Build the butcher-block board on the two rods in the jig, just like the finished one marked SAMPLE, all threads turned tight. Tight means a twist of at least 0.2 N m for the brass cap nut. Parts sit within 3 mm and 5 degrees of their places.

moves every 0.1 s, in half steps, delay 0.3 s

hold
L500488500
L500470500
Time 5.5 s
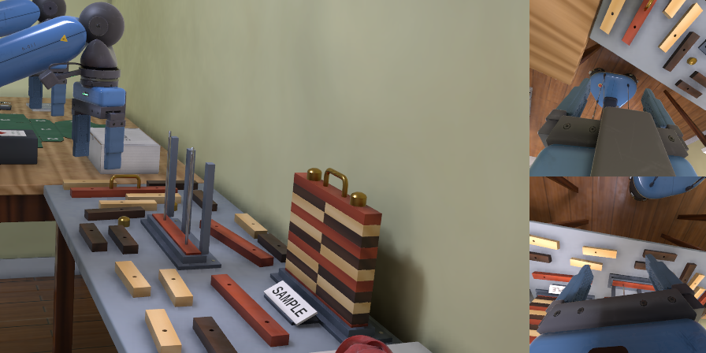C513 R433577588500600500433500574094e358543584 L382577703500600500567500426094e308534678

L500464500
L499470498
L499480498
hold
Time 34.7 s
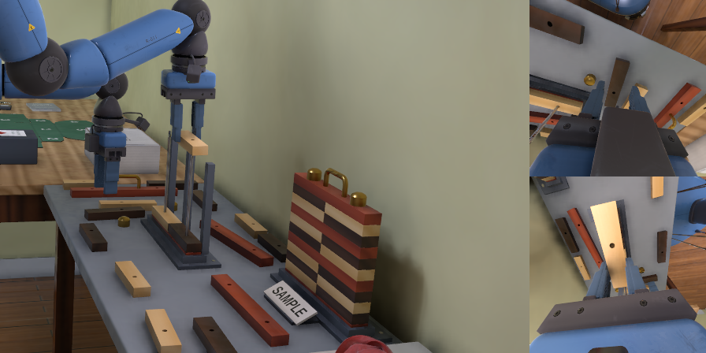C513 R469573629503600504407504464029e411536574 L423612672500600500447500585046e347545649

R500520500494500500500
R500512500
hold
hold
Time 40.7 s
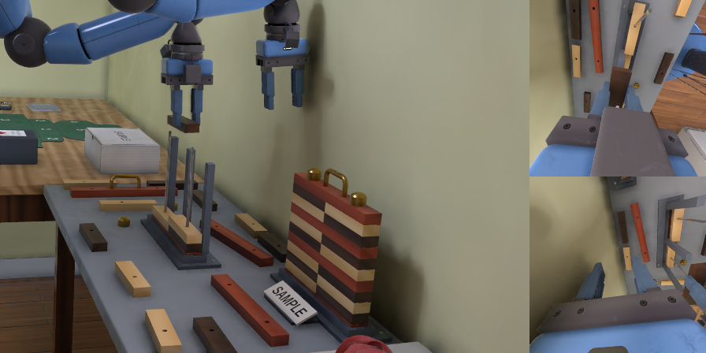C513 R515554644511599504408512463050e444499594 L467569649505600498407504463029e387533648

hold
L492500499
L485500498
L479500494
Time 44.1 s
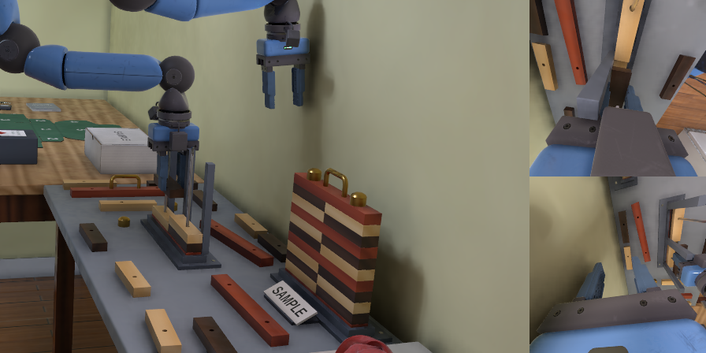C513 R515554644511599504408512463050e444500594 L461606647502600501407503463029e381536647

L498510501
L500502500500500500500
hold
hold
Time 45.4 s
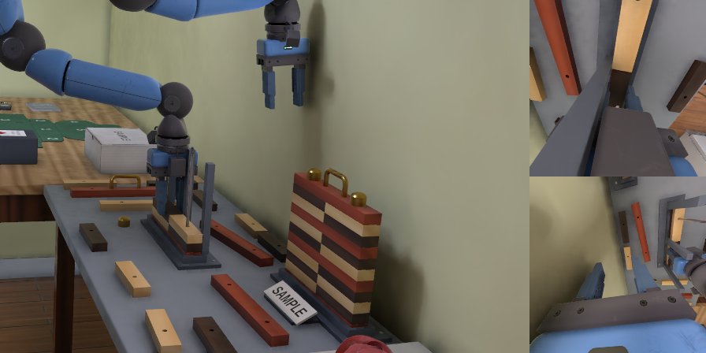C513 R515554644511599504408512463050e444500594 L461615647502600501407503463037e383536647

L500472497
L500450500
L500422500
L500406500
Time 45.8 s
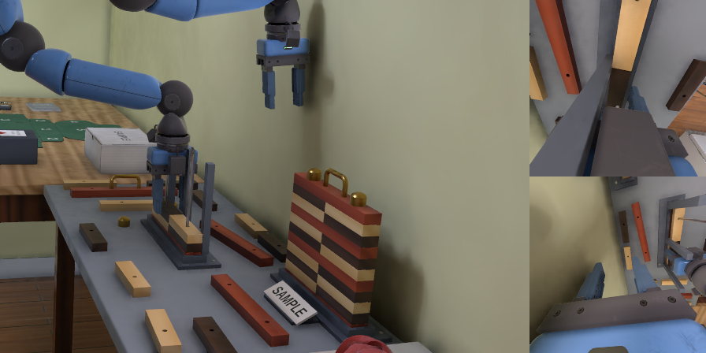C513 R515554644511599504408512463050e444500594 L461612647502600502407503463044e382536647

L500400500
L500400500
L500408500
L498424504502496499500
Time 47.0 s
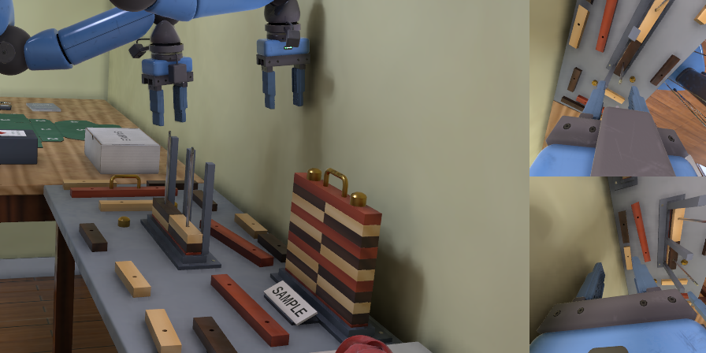C513 R515554644511599504408512463050e444500594 L455567662511599506434512426044e375539651

L471462570494436484500
L473460572494438481500
L473460572494438481500
L475464565493444483500
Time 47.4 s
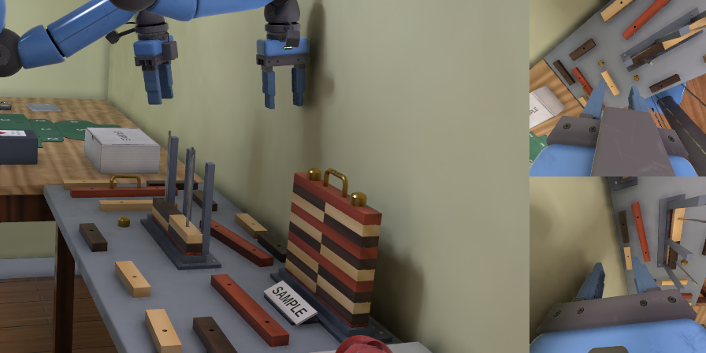C513 R515554644511599504408512463050e444500594 L450560676518598508473513405044e371540654

L480468555493452483500
L485476540495464486500
L490484525496478490500
L495492515498488494500
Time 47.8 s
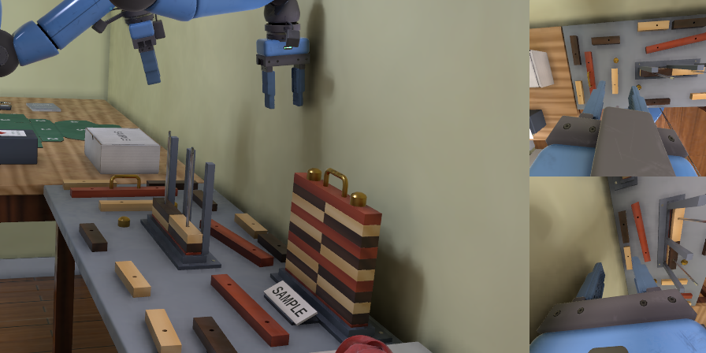C513 R515554644511599504408512463050e444500594 L443551692529595514523507403044e367541658

hold
hold
hold
hold
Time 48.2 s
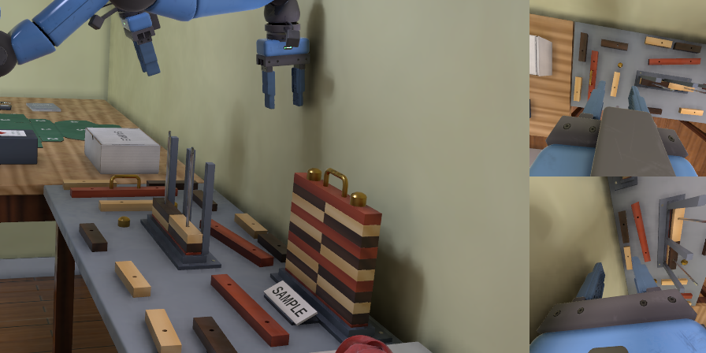C513 R515554644511599504408512463050e444500594 L442548696532594515534504406044e366541659

hold
R500502500 L499500498
R500508500e500510500 L499508498e500508500
R499518498e499522498 L500518500e501520502
R499528498e499532498 L500528500e501530502
R500536500e500538500 L500536500e501536502
R500544500e500542500 L500544500e499542498
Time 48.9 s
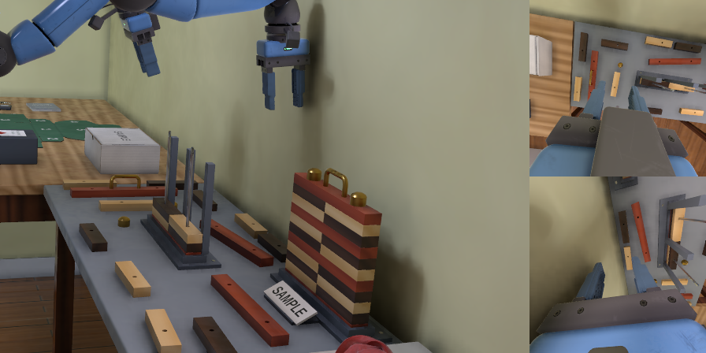C513 R515555644511599504408512463050e444500594 L442549696532594516534504406044e365542659

R500552500e500542500 L500550500e496544498
R500548500e500542500 L500548500e496542498
R500540500e500542500 L500542500e499540498
R500538500e500540500 L499538498e500540500
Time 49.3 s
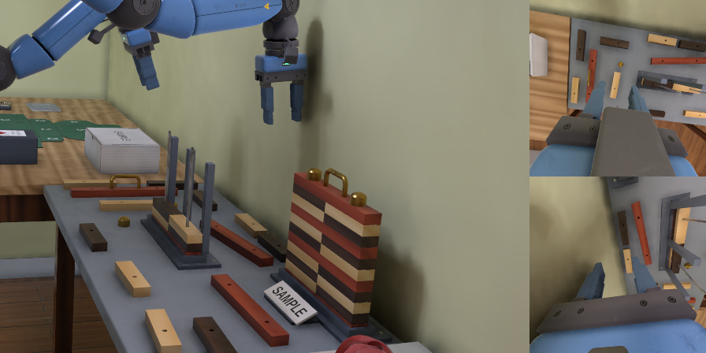C513 R515565644511599504408512463050e444511594 L442559696532594515534504406044e365552659

R498540501e500542500 L499540498e500540500
R500542500e500542500 L500542500e500542500
R500542500e500542500 L500542500e500542500
R500542500e500542500 L500542500e500542500
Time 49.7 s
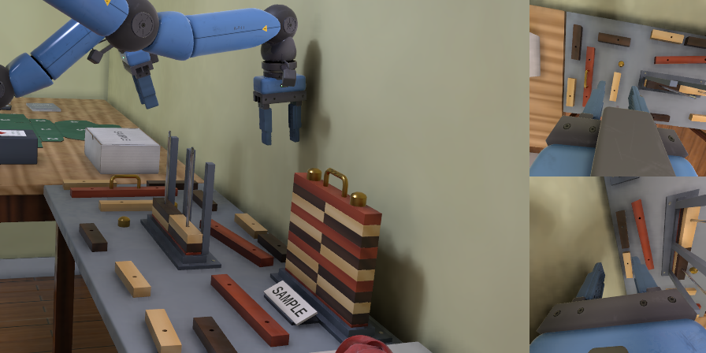C513 R515573644511599504408512463050e444518594 L442568696532594515534504406044e365559659

R500538500e500542500 L500538500e501540502
R499538498e500542500 L498538501e501540502
R499540498e500542500 L498540501e500540500
R500540500e500542500 L499538498e500540500
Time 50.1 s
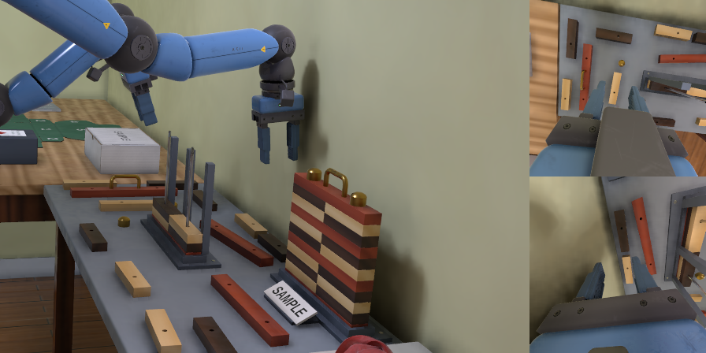C513 R515583644511599504408512463050e444527594 L442577696532594515534504406044e365569658

R500542500e500542500 L499540498e500540500
R500540500e500542500 L500542500e500540500
R500538500e500542500 L500540500e501540502
R500538500e500542500 L500538500e503540500
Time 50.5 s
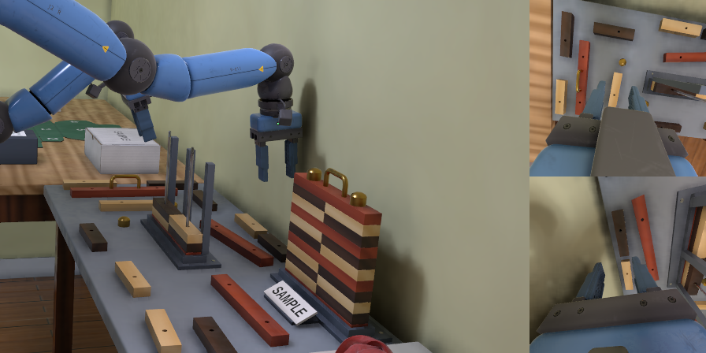C513 R515592644511599504408512463050e444536594 L442586696532594515534504406044e365578659

R500540500e500542500 L500540500e500540500
R500540500e500542500 L500540500e500540500
R500540500e500542500 L500540500e500540500
R500536500e500542500 L500536500e503540500
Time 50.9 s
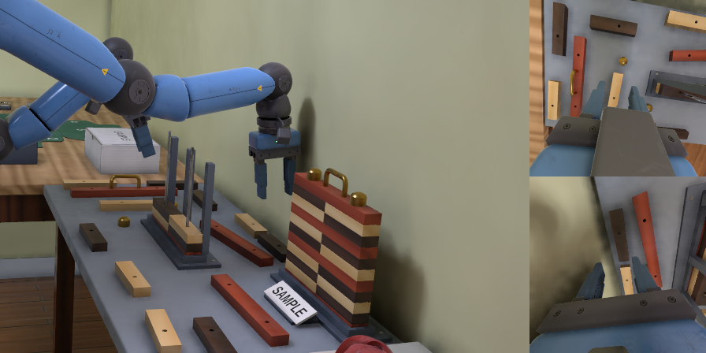C513 R515602644511599504408512463050e444548594 L442597696532594515534504406044e365589659

R498528501e500542500 L499528498e507538502
R498518501e500530500 L499518498e505526503
R499508498 L500508500
hold
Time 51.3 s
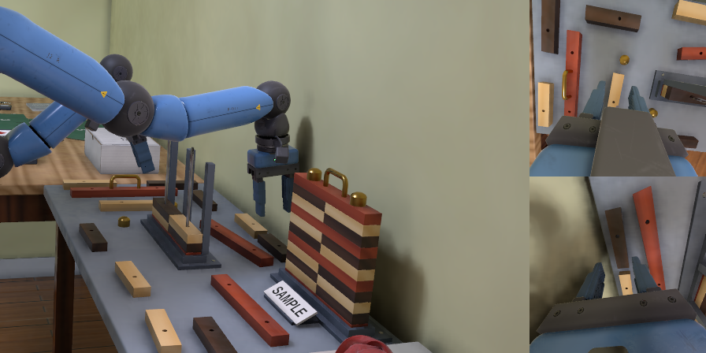C513 R515610644511599504408512463050e444554594 L442604696532594515534504406044e365596659

hold
hold
hold
R498510501
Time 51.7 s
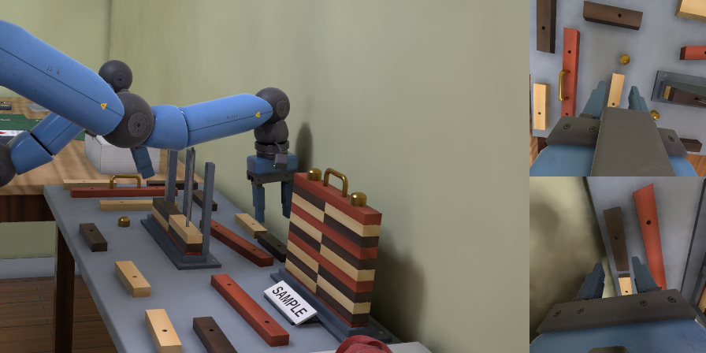C513 R515612644511599504408512463050e444558594 L442607696532594516534504406044e366600659

R498522501
R496532501
R496540501
R497544500
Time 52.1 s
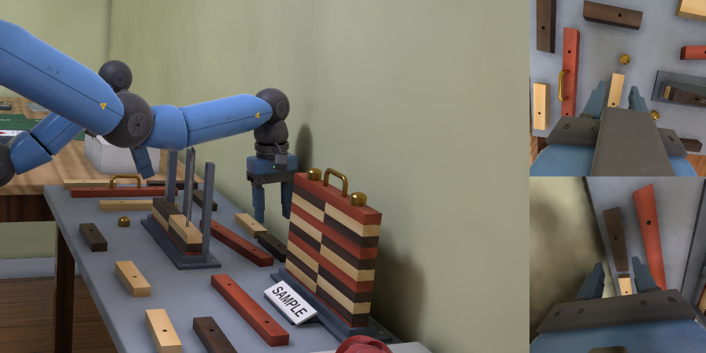C513 R515614644511599504408512463050e444558594 L442607696532594515534504406044e366600659

R496544498
R495546497
R496544495
R507502502498500501500
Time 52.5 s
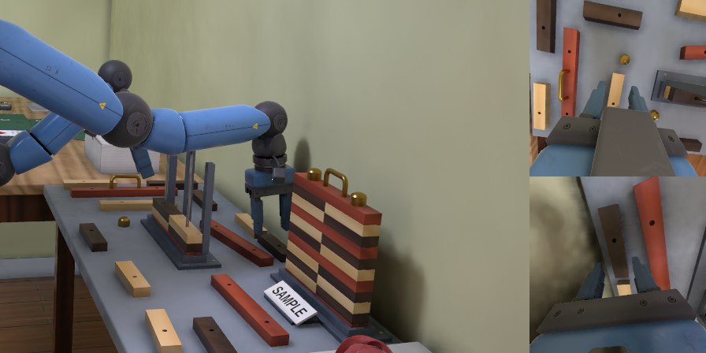C513 R515620644512599505408513464050e444558594 L441606696532593516534504406044e366599659

hold
hold
R502500499498500501500
hold
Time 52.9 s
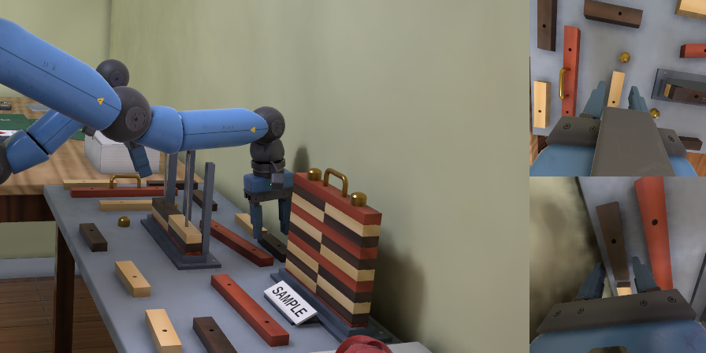C513 R515622645513599506408515464050e445557594 L441606696532593516534504406044e365600659

R505512503 L507500502
R501508502e504480502 L504490502e500486500
R498484501e499474498 L501474502e499472498
R500460500e499464498 L500460500e500460500
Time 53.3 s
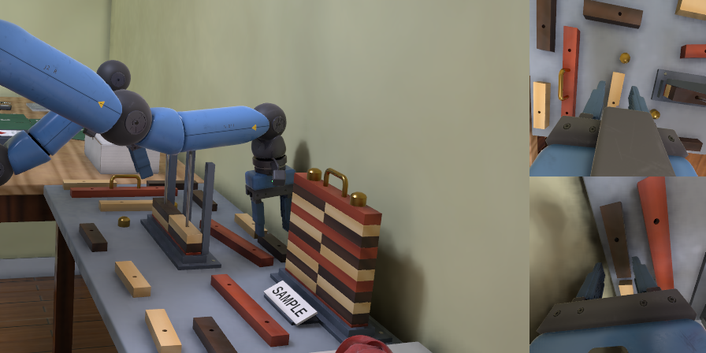C513 R516620645514599506408515464050e444558594 L441607696532593516534504406044e366600659

R499448498e499462498 L497450500e504456502
R499450498e499462498 L499450498e504458502
R499462498e499462498 L500462500e500460500
R500464500e499462498 L500464500e499460498
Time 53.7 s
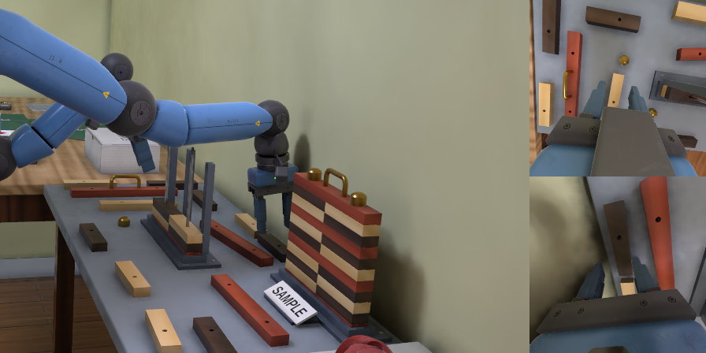C513 R516615646513599505408514464050e445550595 L442600696532594515534504406044e367593660

R501462502e499462498 L500462500e499460498
R500462500e500462500 L500462500e500462500
R499464498e499464498 L500464500e499462498
R499464498e499462498 L500464500e497462500
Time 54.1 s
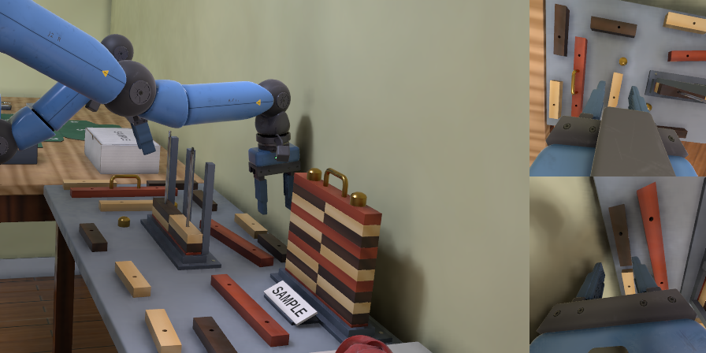C513 R516606645513599505408514464050e445541595 L442590696532594515534504406044e367584660

R500462500e500462500 L499464498e497462500
R501464502e500462500 L499466498e497462500
R500470500e500462500 L500470500e495464497
R500482500e500468500 L500482500e492470497
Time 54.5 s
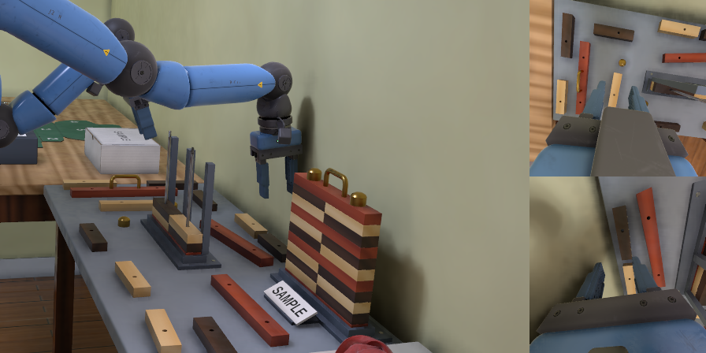C513 R516599645513599505408514464050e445535594 L442583696532594516534504406044e367577660

Re500486500 Le495486497
hold
hold
hold
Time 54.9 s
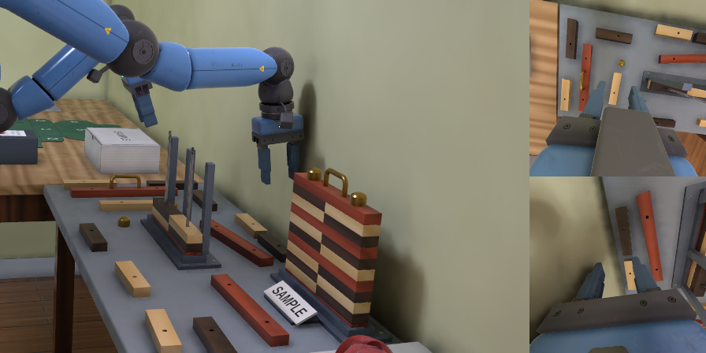C513 R516592645513599505408514464050e445526595 L442577696532594516534504406044e366570659

hold
R497498500
R493498498 B502500500
R488500495 B506500500
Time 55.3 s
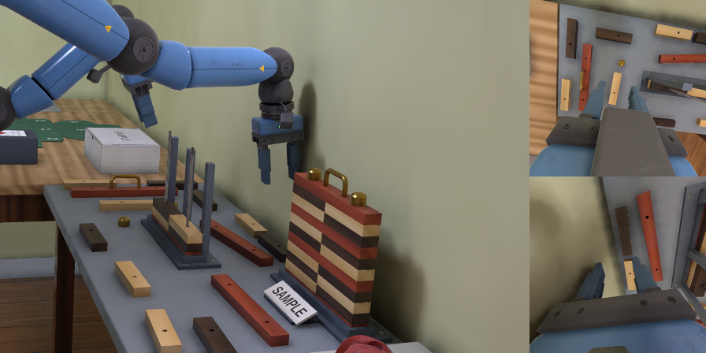C513 R516592645513599505408514464050e445527595 L442577696532594515534504406044e366570659

R485502495 B509500500
R483504493 B511500500
R479502492 B512500500
R474500491 B514500500
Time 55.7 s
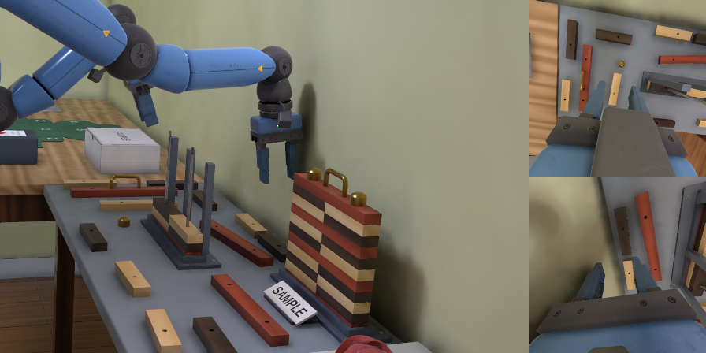C513 R516592645513599505408514464050e445531594 L444577697532593516534504406044e368570660

R472498490 B514500500
R472498490 B514500500
R475500490 B513500500
R476500491 B512500500
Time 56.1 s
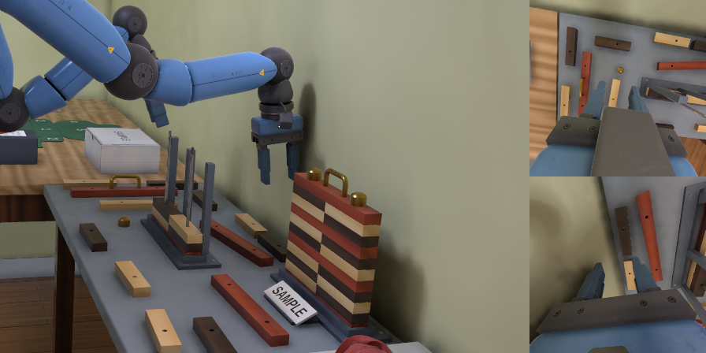C513 R516592645513599505408514464050e445539594 L450577699532594515534504406044e373570662

R481500493 B510500499
R485500495 B508500499
R490498495 B506500500
R493498495
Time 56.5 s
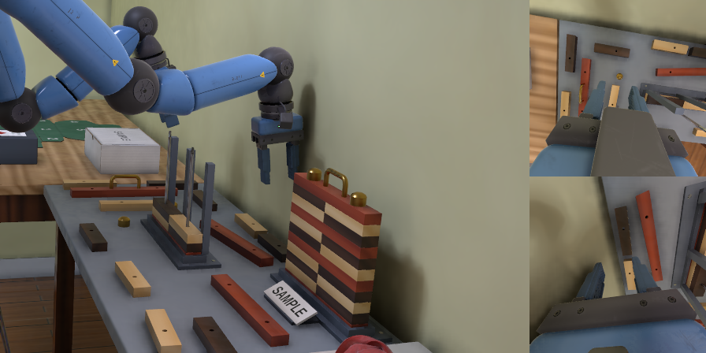C513 R516592645513599505408514464050e446544593 L455577701532594515534504406044e378570664

hold
L497498500
R498498501502500499500
hold
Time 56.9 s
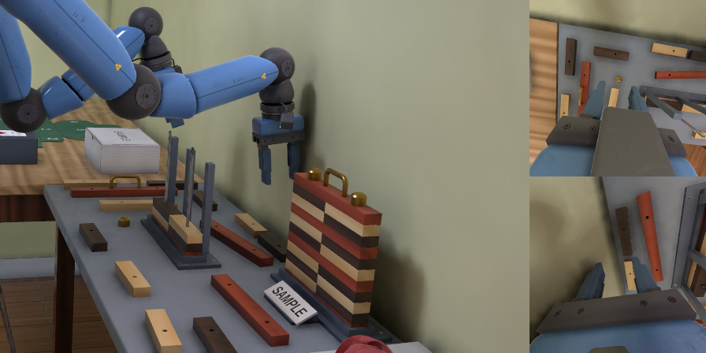C513 R517593645513599505408514464050e447546593 L456577702532594515534504406044e380570664

hold
R500512500
R496526498
R495538497498500501500
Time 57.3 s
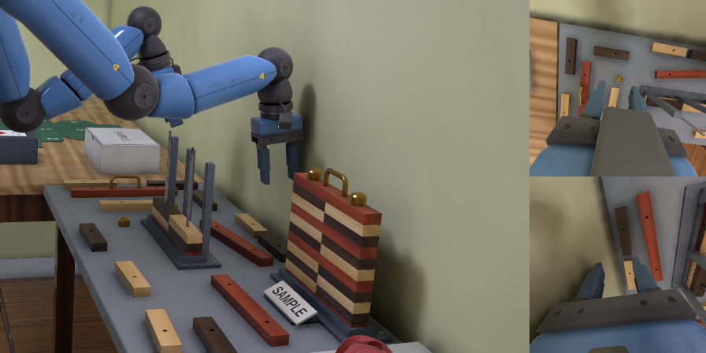C513 R516592645513599506408515464050e446546593 L456577702532594515534504406044e380570664

R495546497
R495550497500500503500
R495552497
R495552497498500501500
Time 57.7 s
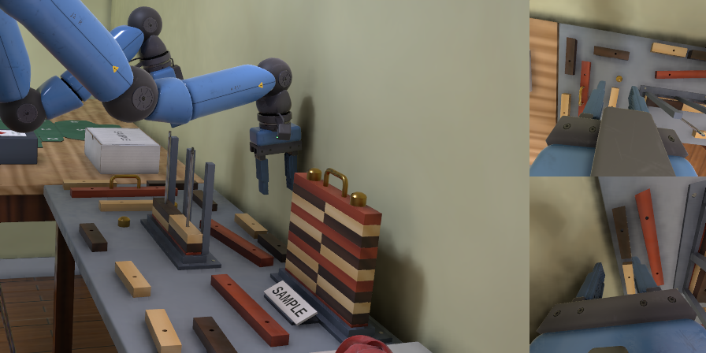C513 R515600645513599505408514464050e445547592 L456577702532594515534504406044e380570664

R493552498
R496550498
R499550498
R500550500
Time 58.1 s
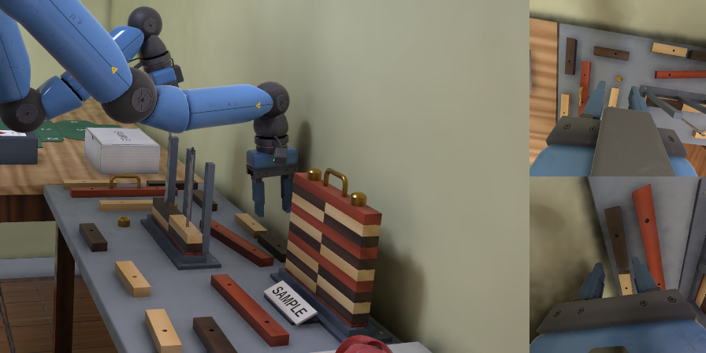C513 R514612644511599504408512464050e445547592 L456577702532594515534504406044e380570664

R500546500
R500534500
R500520500
hold
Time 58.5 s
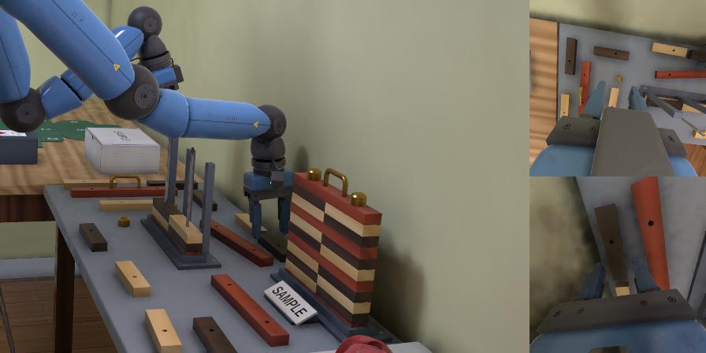C513 R514623644511599504408512464050e447545594 L456577702532594515534504406044e380570664

hold
hold
R500500500
hold
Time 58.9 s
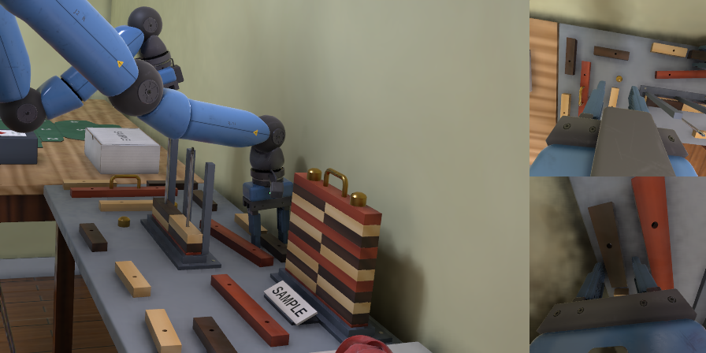C513 R514626644511599504408512464050e448544594 L456577702532594515534504406044e380570664

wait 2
R500498500500500500460
R500498500500500500460
R500500500500500500460
hold
R500500500500500500465
hold
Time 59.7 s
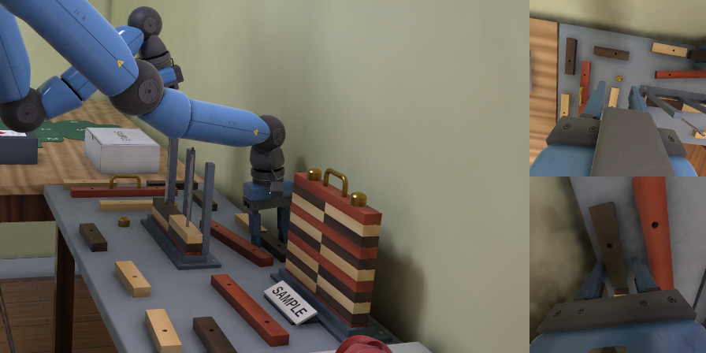C513 R514626644511599504408512464042e448544594 L456577702532594515534504406044e380570664

hold
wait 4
R499496498 L500496500
R499486498e500486500 L500486500e500486500
R500470500e501466502 L500470500e499470498
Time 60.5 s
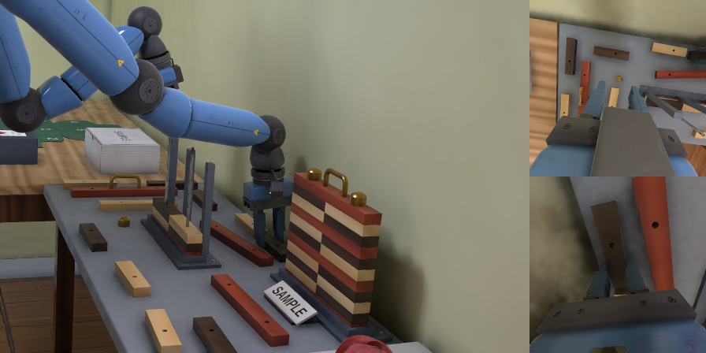C513 R514626644511599504408512464030e448543594 L456577702532594515534504406044e380570664

R500456500e501458502 L499458498e500460500
R497448500e497464497 L499448498e504458502
R497448500e497462497 L500448500e505458503
R500454500e500460500 L500454500e501458502
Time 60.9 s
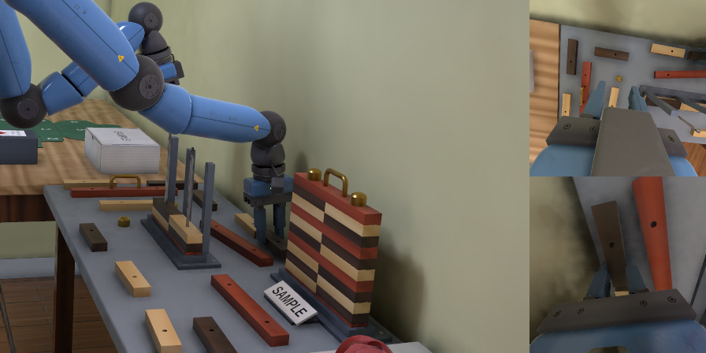C513 R514622644511599504408512464030e448538594 L456572702532594515534504406044e380564665

R500460500e501458502 L500460500e500460500
R500458500e500458500 L500460500e500460500
R500458500e500458500 L500460500e500460500
R499460498e500458500 L497458500e500460500
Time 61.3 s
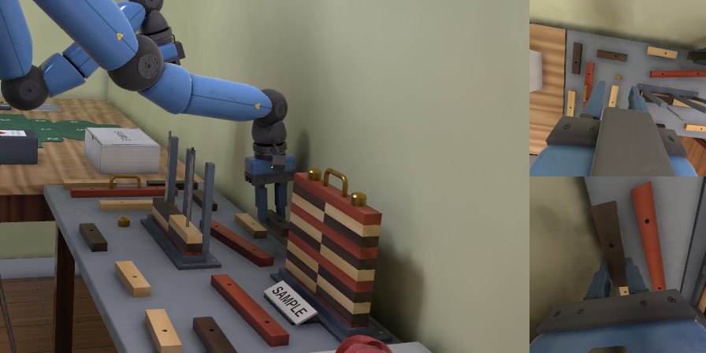C513 R514612644511599504408512464030e447532594 L456563702532594515534504406044e381557665

R499458498e500458500 L497458500e500460500
R499464498e503456500 L500464500e496460498
R500478500e505458503 L500478500e492468497
R500492500
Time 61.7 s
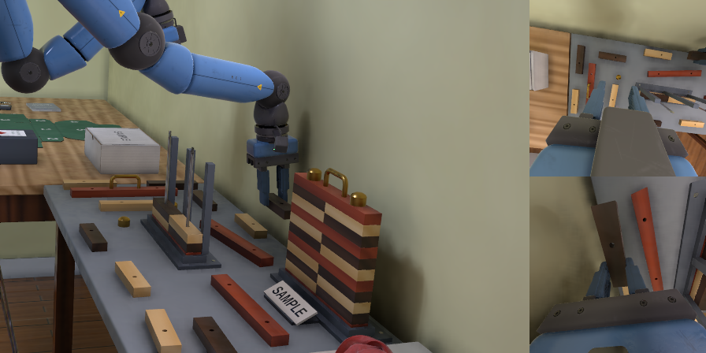C513 R514602644511599504408512464030e447520594 L456552702532594515534504406044e381545665

hold
hold
hold
hold
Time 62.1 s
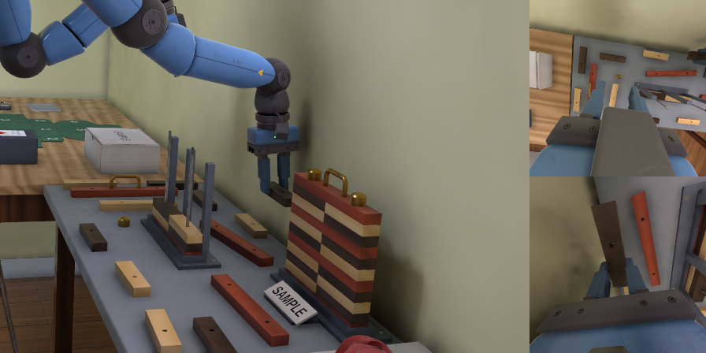C513 R514598644511599504408512464030e448515594 L456549702532594515534504406044e380541664

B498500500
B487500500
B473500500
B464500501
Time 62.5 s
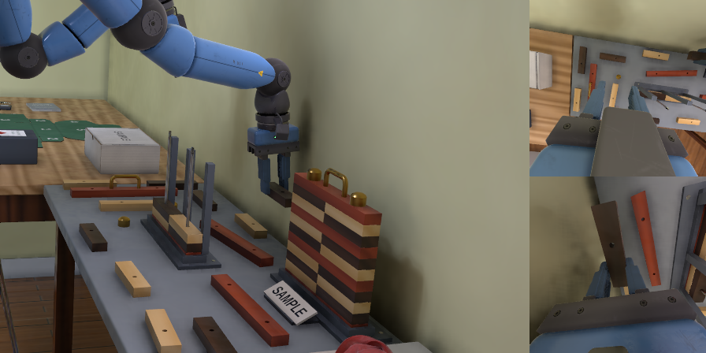C513 R514598644511599504408512464030e447515594 L456549702532594515534504406044e379541664

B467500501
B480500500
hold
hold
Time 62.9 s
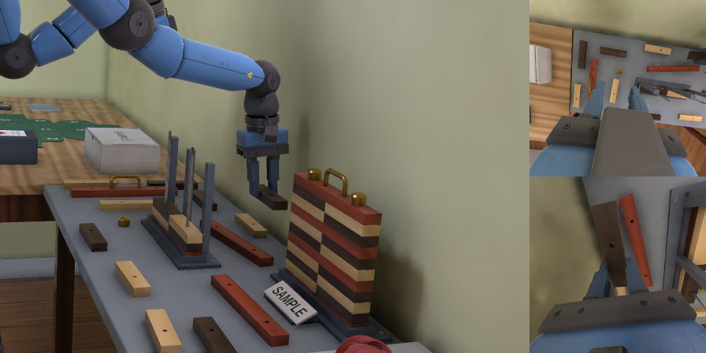C513 R504598640511599504408512464030e435515590 L446549698531594515534504406044e367541660

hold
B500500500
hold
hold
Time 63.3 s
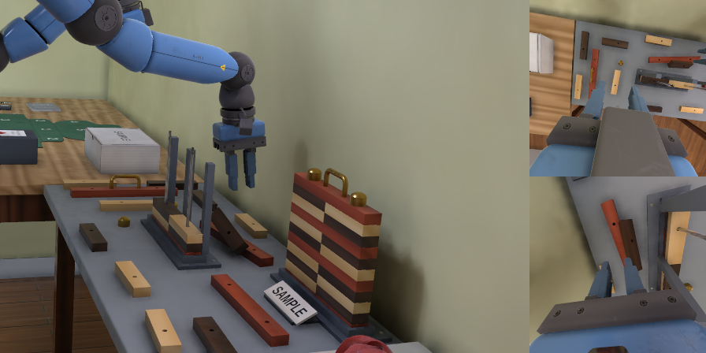C513 R499597639512599504408513464011e434516589 L441548696532593516534504406044e366541659

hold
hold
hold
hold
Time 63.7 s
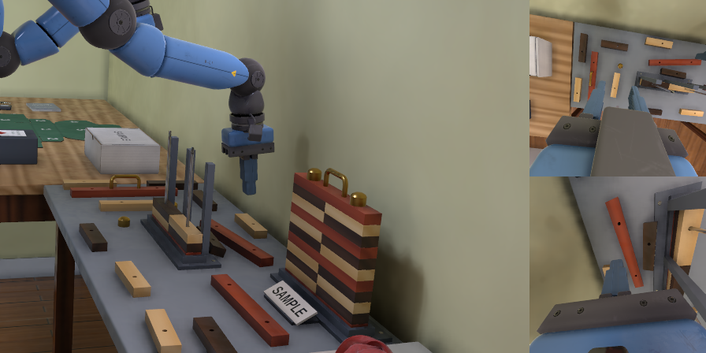C513 R500598639511599504408512464000e434515589 L442549696532594515534504406044e366541659

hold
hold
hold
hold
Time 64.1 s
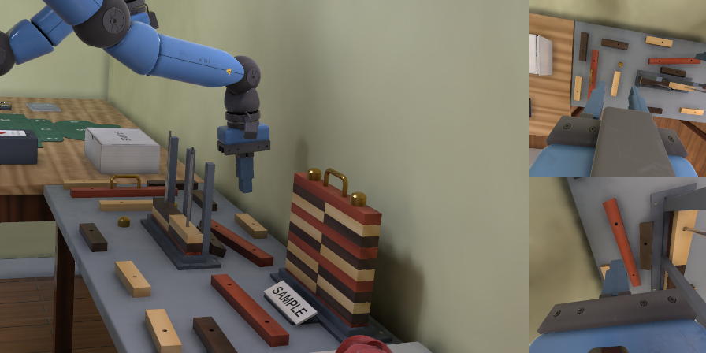C513 R500598639511599504408512464000e433515589 L442549696532594515534504406044e365541659

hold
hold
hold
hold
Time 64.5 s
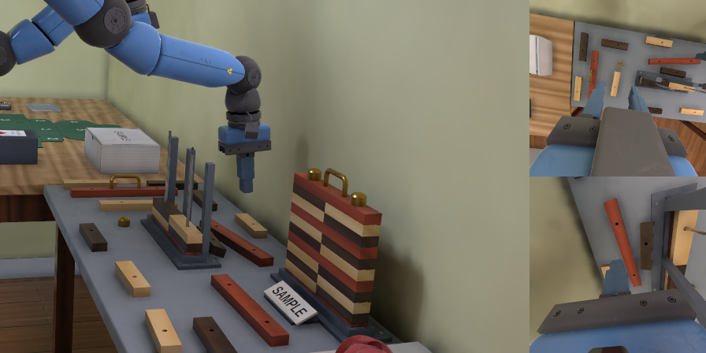C513 R499597639511599504408512464000e433515589 L441548696532593516534504406044e365541659

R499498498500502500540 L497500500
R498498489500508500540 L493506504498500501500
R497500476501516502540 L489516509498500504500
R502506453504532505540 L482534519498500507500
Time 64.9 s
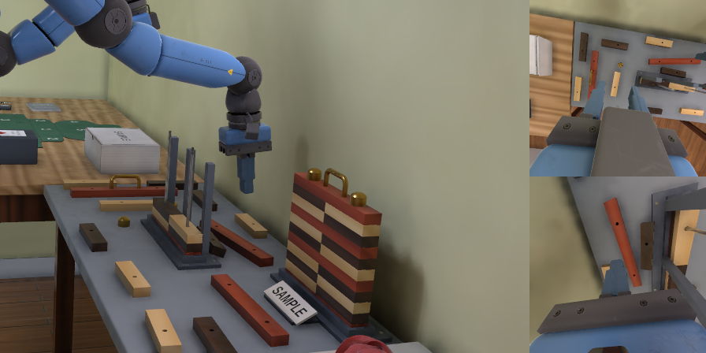C513 R500598639511599504408512464000e433516589 L442549696532594515534504406044e365541659

R506510434504546505534 L475550530495500510500
R508510424505556506500 L468564539494500511500
R512510420505560506500 L463574546493500514500
R511510418502564506500 L459578547493500514500
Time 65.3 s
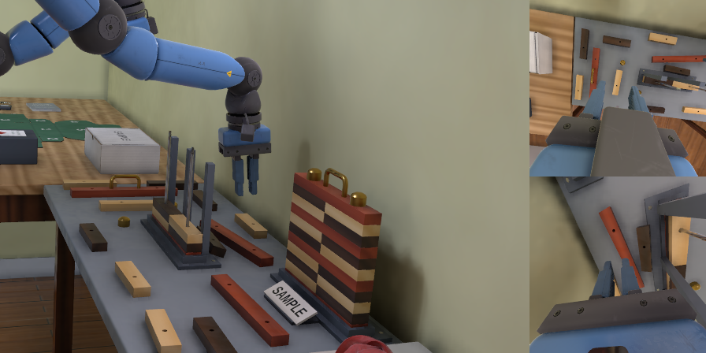C513 R500599631510599504402510482032e431521582 L438554699528595514534503406044e363542659

R508510421502566506500 L457578548495498512500
R503508422502566506500 L459580550495498512500
R499510423502566506500 L461580550496500511500
R496510423501566504500 L461578550496500511500
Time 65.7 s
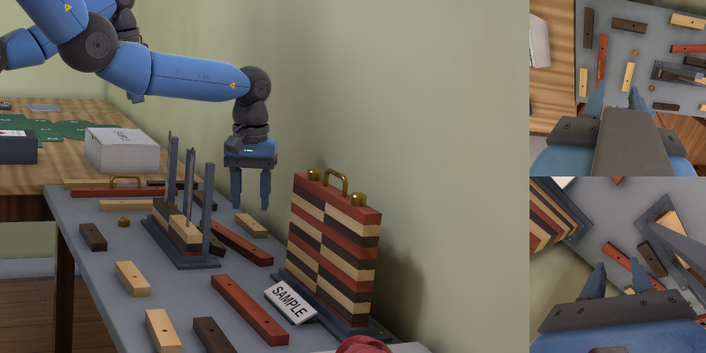C513 R503601616507600503403507523044e430525575 L431569708519598509534502406044e360543660

R492510422501566504500 L460578549496500511500
R491510420503564503500 L460578549498500510500
R491510417501562502500 L460576549497498508500
R488510414500562503500 L463568543497498508500
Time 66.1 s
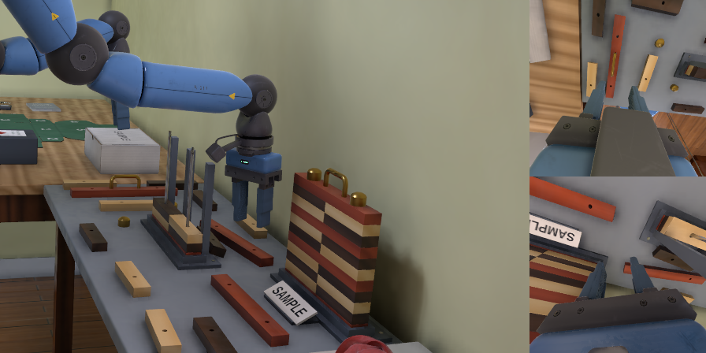C513 R503603596505600502431502572044e427531565 L421589720510599504534501406044e358542664

R488510414500562503500 L469558538498500507500
R488510414501562502500 L477546528500500506500
R488510414501562502500 L483532520498500504500
R488510414500562503500 L489518512
